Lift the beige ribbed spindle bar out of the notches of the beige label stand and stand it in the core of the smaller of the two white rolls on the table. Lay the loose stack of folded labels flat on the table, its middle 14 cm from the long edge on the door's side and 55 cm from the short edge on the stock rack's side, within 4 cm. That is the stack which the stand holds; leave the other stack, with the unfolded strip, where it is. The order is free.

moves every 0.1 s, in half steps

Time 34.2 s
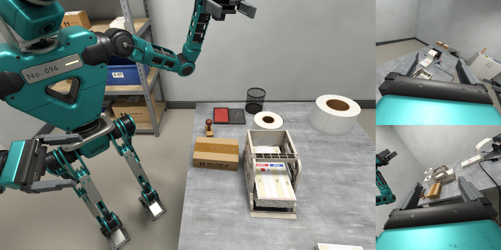C541 R434584322599507512509535407094e331630342 L533536402530507405406485470094e490600468

R500500500500500500497 L500500500500500500496
R514510502507500501500 L504512494503494503500
R540526506518502501493 L509532482509486509490
R561538509529502500500 L514550474515480513500
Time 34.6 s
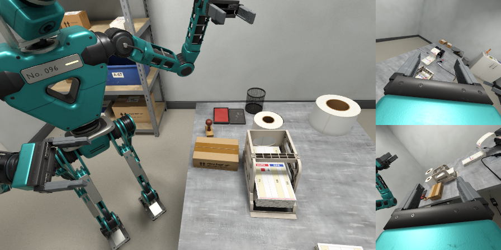C541 R440588323599506512508543410087e334631344 L534541399536513408409482462084e490600469

R571544511534502502495 L517560470517476514493
R573548510537502503500 L516562468518474516500
R576548511536502501496 L515564466516474517494
R576550511536502501500 L516564468518474516500
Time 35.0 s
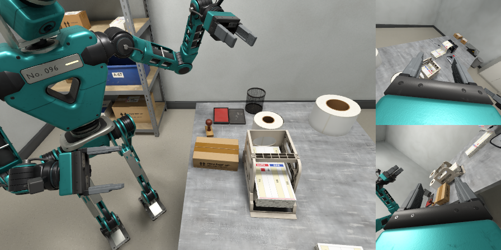C541 R456599326599504512506566425078e346634351 L538555392550530419421478443071e488600472

R576550511537502503496 L514564469519474518495
R576548511537504503500 L513564470519474518500
R576548511537504503495e540498506 L514564469518474516494
R576550511536502501500e530494484 L514562469518474516500
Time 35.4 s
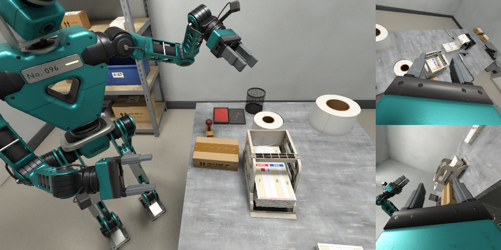C541 R473609329599503511504584447069e358634356 L541569385560548436437479425060e491592475

R574550508536502501496e532492479 L512562468518474516494
R565544507532502503500e533492480 L510556473516476515500
R552536507526502503500e527494481 L509544481512480512500e528426494
R545530506522502501500e525494486 L509536485510484511500e523454483
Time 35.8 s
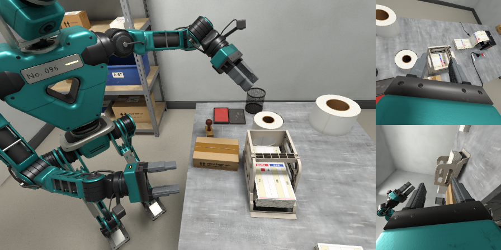C541 R487618331599501511502594467065e364633352 L544581380565560453453482413054e499575474

R546530505522504501496e530490488 L509540487510484511494e523500463
R558540506528502503500e537486481 L510550480515480513500
R561546507529502502500e543482478 L507554472516478515500
R537530503518502501500e521486470 L502532479510488508500
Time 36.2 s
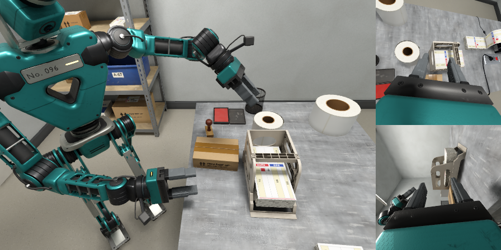C541 R498626332600500509501599485061e373630348 L546590376564569467467487407048e504581461

R509508500e499490459 L497510495
Re490492454 L498500501500500500500
R500502500e491490456 L502502499500500500495
R515522500507500501500e515494493 L506520493505492506500
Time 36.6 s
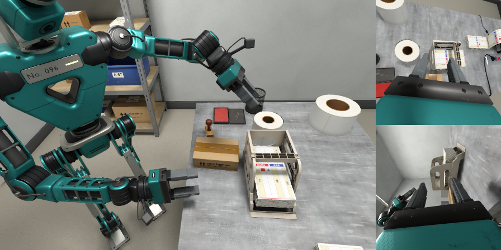C541 R500628332600500509501599487061e372628339 L546592375564571471469488406047e504583459

R534548502519500502500e543496542 L509546482512482512500
R531544505516500501500e540496539 L509542481511482510500
R512518503506502499500e513496505 L505518491506492504500
R500502500e500496485
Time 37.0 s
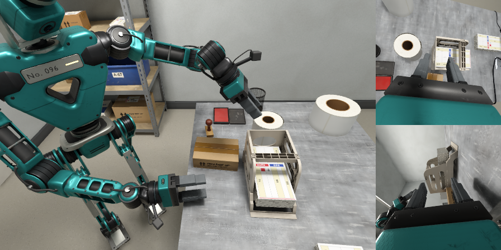C541 R505634333600500508501600496061e378627344 L547598372562576481479493402043e505587449

R502512499503500501500e503496492 L505516497503496503497
R511526499505500502500e518494509 L520548491509486509500e505504469
R513526500506500499500e520496515 L528558489512482512500e508494465
R507514501e510498508 L527546496510486508500e509488476
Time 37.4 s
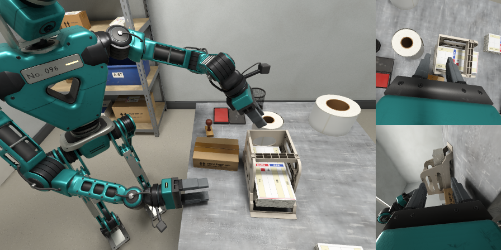C541 R506639333600500508500600500061e381626345 L552608371558581493489499401040e506587444

Re501500502 L518528501506492504500e504490489
L507512501e502494499
hold
hold
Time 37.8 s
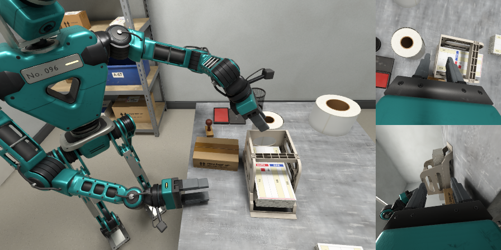C541 R506639333600500508500600500061e381626345 L553610371557582495491501400040e507586442

hold
L510512498500500500494
L519526498500500500489
R500500500 L523532498
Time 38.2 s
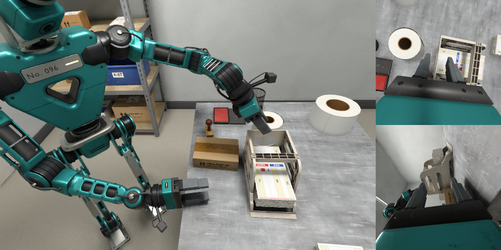C541 R506639333600500508500600500061e381626345 L556614371557582495491501400035e507587442

L522530499500500500486
L517524499
L515520500500502500500
hold
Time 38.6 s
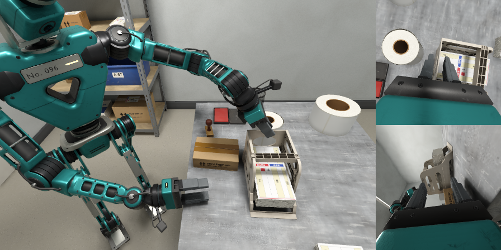C541 R506639333600500508500600500061e381626345 L560619370557582495490501400026e506588442

hold
L500500500
L500500500500500500474
hold
hold
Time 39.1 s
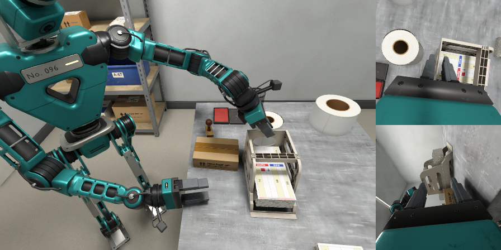C541 R506639333600500508500600500061e381626345 L560619370557582495490501400016e506588442

hold
hold
hold
L500500496500504500500
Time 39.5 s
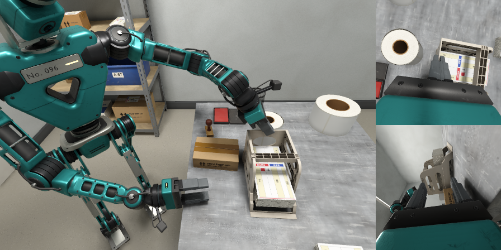C541 R506639333600500508500600500061e381626345 L560619370557582495490500400003e506588442

L498498490500514500500
L498496481500524500500
L503496477500532500500
L510496478500536500500
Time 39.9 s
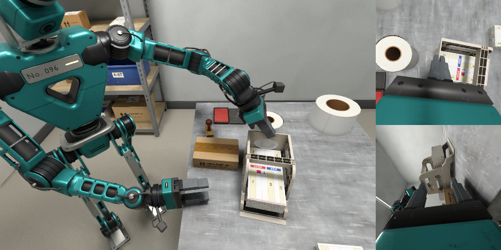C541 R506639333600500508500600500061e381626345 L561619366555582484471500404003e506588443

L514496478500536500500
L513496476499536498500
L512496473499536498500
L512496473499534498500
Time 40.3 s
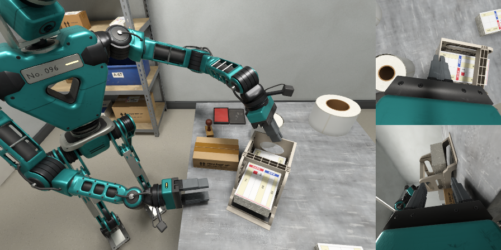C541 R506639333600500508500600500061e381626345 L564619361548582469446500416003e507586444

L511496471499534498500
L510496469499536498500
L510496469499536498500
L507496468499536498500
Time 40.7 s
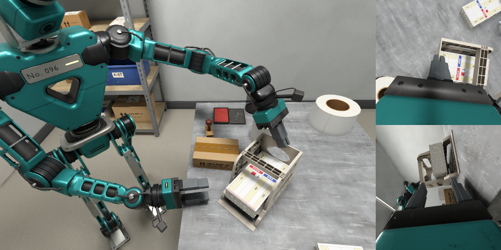C541 R506639333600500508500600500061e381626345 L566619355539582459427500431003e508586440

L505496467499536498500
L504496465499536498500
L504496465500536500500
L501496464500536500500
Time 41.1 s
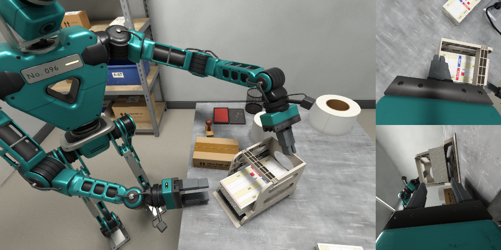C541 R507639333600500508500600500061e381626345 L567619346524582448409500458003e508585432

L499496465500534500500
L497496464499534498500
L496496462499536498500
L494498468499532498500
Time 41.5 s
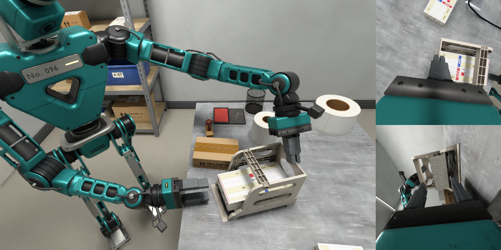C541 R506639333600500508500600500061e381626345 L566619338509582444401500484003e508582421

L495500476500522500500
L496500486500514500500
hold
hold
hold
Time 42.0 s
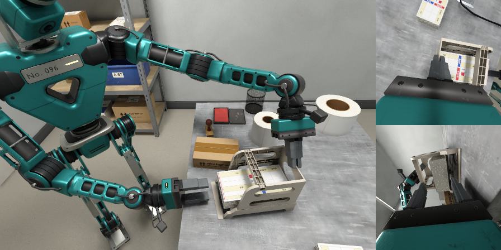C541 R506639333600500508500600500061e381626345 L566619335505582443400500492003e507579414

R520504500501498502500
R539508498
R544504500
R538502502
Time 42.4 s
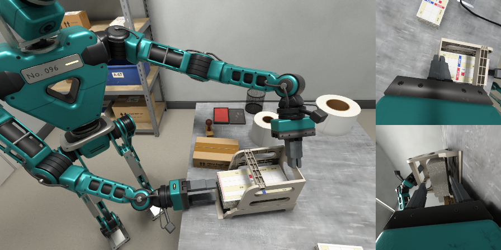C541 R513640333600500509500600500061e390621347 L566619335505582443400500492003e507579414

R533500505
R528498503
R516490501
R504482498
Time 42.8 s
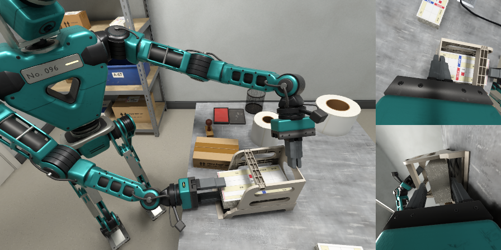C541 R519639333600500509500600500061e397616348 L566619335505582443400500492003e507579414

R486486498500500500500 L500500500
R473490499499500498497
R463494497499500498497
R459496497
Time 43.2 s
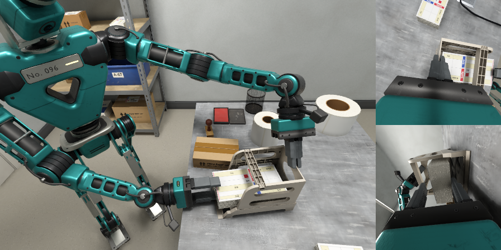C541 R514638333600501509500600500060e389621346 L566619335505582443400500492003e507579414

R462498498
R471500500
R487508500
R500514500
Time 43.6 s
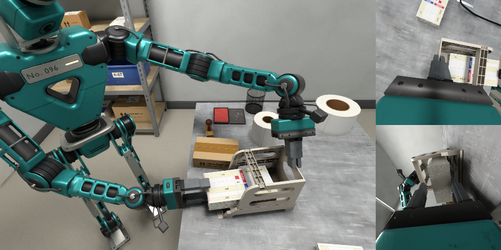C541 R508639332600500509500600500060e382625344 L566619335505582443400500492003e507579414

R522512501
R541510503
R548502504
R544500504501500502460
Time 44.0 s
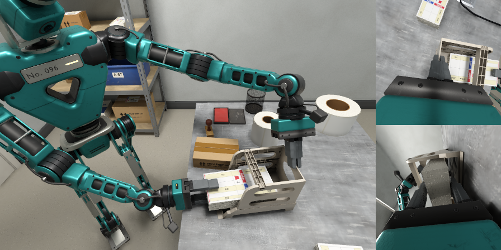C541 R515640333600499509501600500059e392619348 L566619335505582443400500492003e507579414

R528500503501500502460
R510500502500500500460
R500500500500500500460
R503494501500500500460
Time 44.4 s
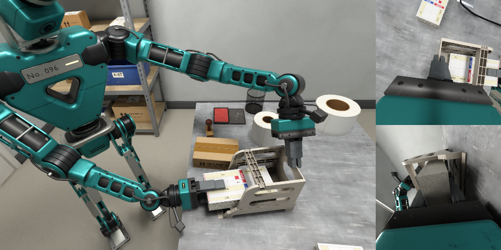C541 R518641333600500509500600500048e397616348 L566619335505582443400500492003e507579414

R503492501500500500460
R500492500499500498460
R498486501500500496500
R496478500501500493500
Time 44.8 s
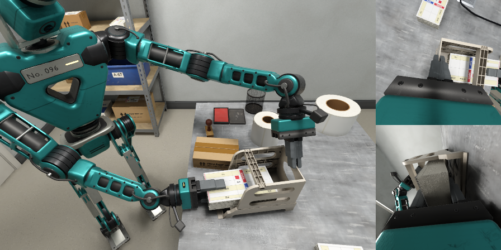C541 R519640333600501509499600500048e397616348 L566619335505582443400500492003e507579414

R495468498
R494464501
R492470502
R494476501
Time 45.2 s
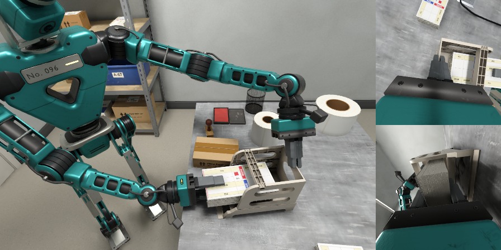C541 R517635333600500509500600500048e393619346 L566619335505582443400500492003e507579414

R496484500
hold
hold
hold
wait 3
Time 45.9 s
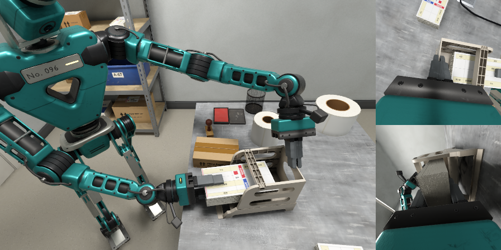C541 R517634333600500509500600500048e392619345 L566619335505582443400500492003e507579414

hold
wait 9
R471494498
R443494496
R426494492
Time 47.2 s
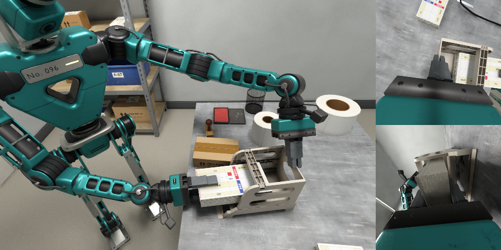C541 R511634332600500508500600500048e385623342 L566619335505582443400500492003e507579414

R425488495
R422490494
R425492495
R427492494
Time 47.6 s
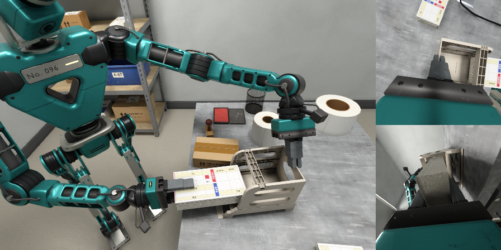C541 R494634331600500509500600500048e366627334 L566619335505582443400500492003e507579414

R431490494
R445490495
R463490497 L499500503500498500500
R483490497 L502498510500490500500
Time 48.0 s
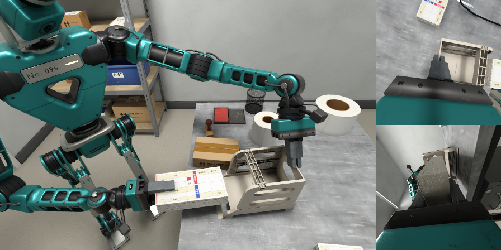C541 R482634330600500509500600500048e354628332 L566619335505582443400500492003e507580414

L507496521500482500500
L507494530500474500500
L508494536500468500500
R498492501 L506496537500466500500
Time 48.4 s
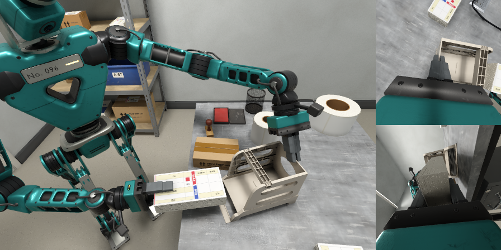C541 R481634330600500509500600500048e353628332 L567619341516582445404500472003e508583424

L503496536500466500500
L502496537500466500500
L501496535498466501500
L498498534498464501500
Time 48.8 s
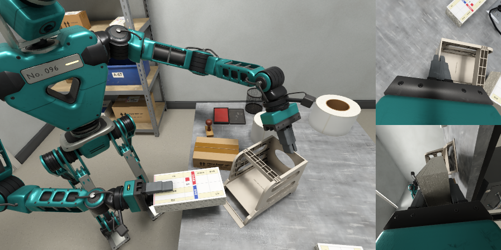C541 R481634330600500509500600500048e353628332 L568619349530582451415500448003e508584435

L496498535500464500500
L495496533500466500500
L495496531500466500500
L492498530500466500500
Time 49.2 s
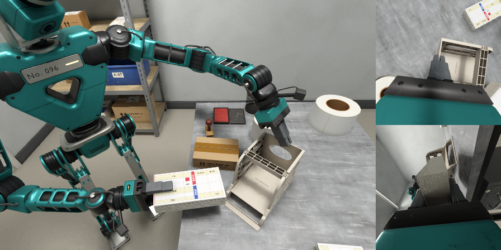C541 R481634330600500509500600500048e353628332 L567619356542582461432501427003e508584441

R497494497 L492498530498464501500
R480496476499500498500 L491498528500464500500
R469500453499502503500 L489496525500466500500
R498498453500504504500 L487496524500466500500
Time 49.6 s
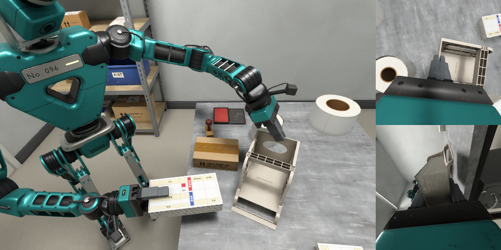C541 R478635324600502508498600500048e350627328 L565619362551582474454500411003e508585443

R538498473500504504500 L489496523500464500500
R568496499 L488498521498464501500
R577494513500500500500 L487498519500466500500
R581492522 L488498517500466500500
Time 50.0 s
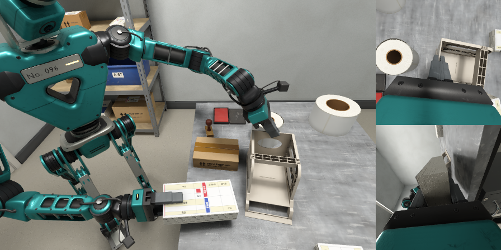C541 R490636322600506507494600500048e362623324 L563618367556582489480500402003e507586442

R580494520 L489498514500466500500
R576496522500502500500 L489498514500466500500
R571496520499502503500 L491498513500468500500
R547500516500500509500 L496500511500474500500
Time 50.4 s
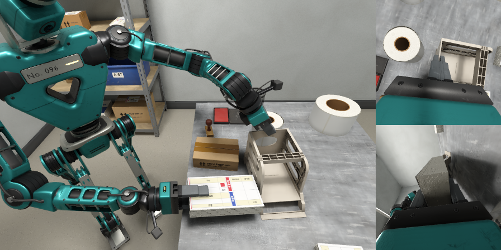C541 R507636326599509506491600499048e380620329 L561618370557582504506501400003e507587437

R518506511499498516500 L499502507500482500500e503494492
R501510502498500519500 L500500504500490500500
R497510499499500516500 L502500504
R498504496500500509500
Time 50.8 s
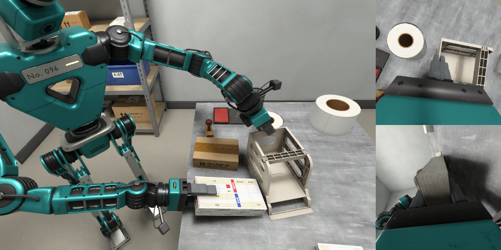C541 R510640327597524506476597498048e387604315 L561619371557582508514500401003e508587436

R498496496
hold
hold
hold
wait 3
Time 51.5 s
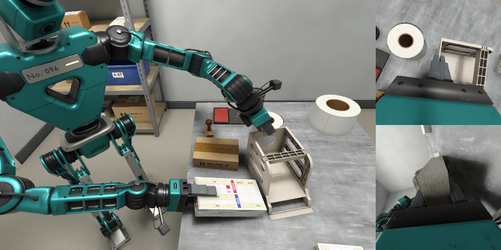C541 R510640327597525506475597498048e387603314 L561619371557582508514500401003e508587436

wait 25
R498496501499500498540 L498500501500500500527
R498496501499500498540
R500496500499500498540
R498500501502500499537 L500500500
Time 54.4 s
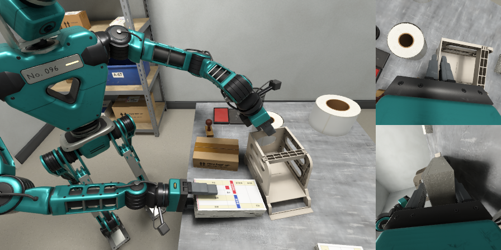C541 R510639327597524506476597498068e387603314 L561619371557582508514500401015e508587436

hold
hold
hold
hold
R501500502 L500498500
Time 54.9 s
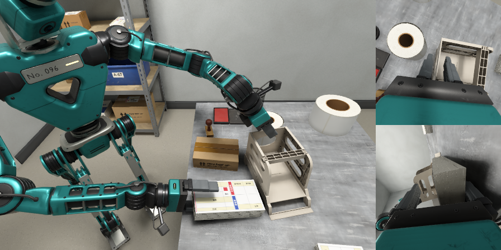C541 R510639327597524506476597498094e387604314 L561619371557582508514500401030e508587436

R504500505500500509500 L488480497e505482502
R507502506498498521500 L471456494500500500505e510470502
R507504501498500529500 L462448485e511468490
R508510498496500535500 L460454470500500500516e511466477
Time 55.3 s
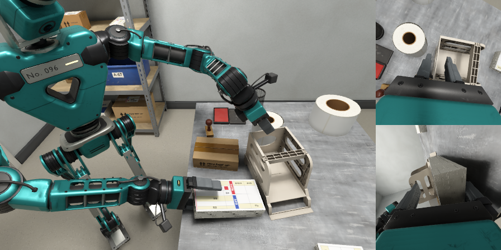C541 R511640328593536507464593497094e394590310 L556612369557582508514500401035e509582435

R506510495496500535500 L468470444e509464454
R502506495497502532500 L477490418501500502507e503468426
R499504494497502526500 L484502408e495478412
R500502496498500519500 L484506413e488484417
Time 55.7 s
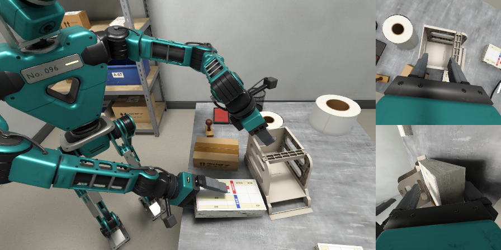C541 R511642327583556505444583496094e407568315 L550608353556582509514501401050e510575421

R499502498498500514500 L486504432499502498500e489486437
R499500498499500512500 L492502453e491488458
R498500501498500510500 L495502476e494494478
R496500500498500510500
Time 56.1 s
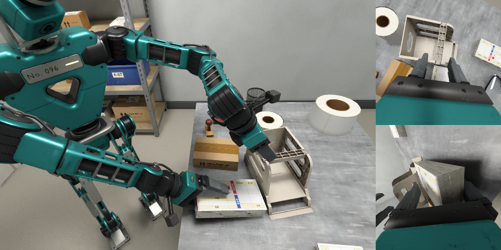C541 R511643327577563505437578495094e411562320 L548609342557582508514501401050e508572410

R496500500500500509500 L500500500
R495500498500500509500
R496502500499500507500
R487500500498500505500e497490495
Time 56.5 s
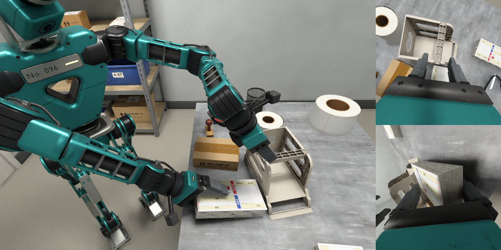C541 R510643327574567504433574495094e414559323 L548609342557582508514500401050e508572410

R475498498500500504500e485490476
R465500496500500504500
R464500499500500504500
R467498500
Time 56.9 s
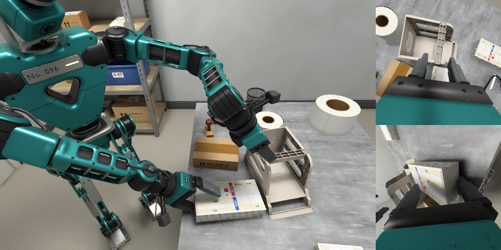C541 R504643326572569504431572495094e409557317 L548609342557582508514500401050e508573410

R467498500499500503500
R466490498
R467478500
R463458497501500502500
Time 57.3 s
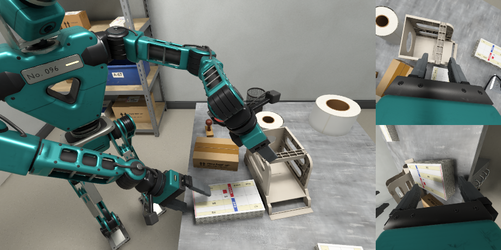C541 R497641326571570503430571494094e403554310 L548609342557582508514500401050e508573410

R462436498
R454424501
R443422506
R440424508
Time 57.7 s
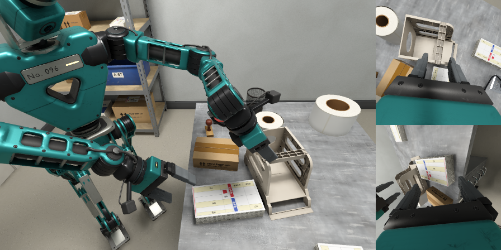C541 R486625326571570503430571494094e394539305 L548609342557582508514500401050e508573410

R441428505
R452442505
R467460504
R481478502
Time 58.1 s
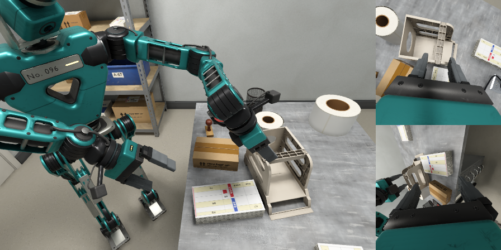C541 R476612327571570503430571494094e384526304 L548609342557582508514500401050e508573410

hold
hold
hold
L509514500500500500494
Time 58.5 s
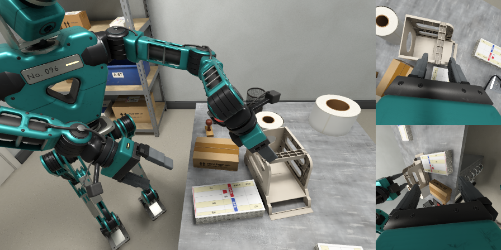C541 R475611327571571504430571494094e383525304 L548609342557582508514500401050e508573410

L519528502500498500489
L523534503
L522530501500500500492
L518524501
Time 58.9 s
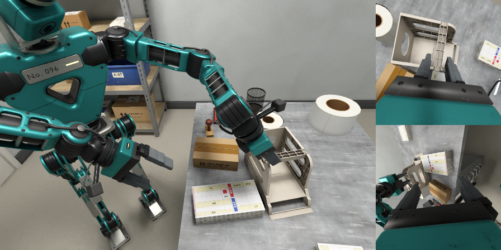C541 R475611327571571504430571494094e383525304 L553616342557582509514501401036e507575410

L513520500
L507512501
hold
hold
L500500500500500500464
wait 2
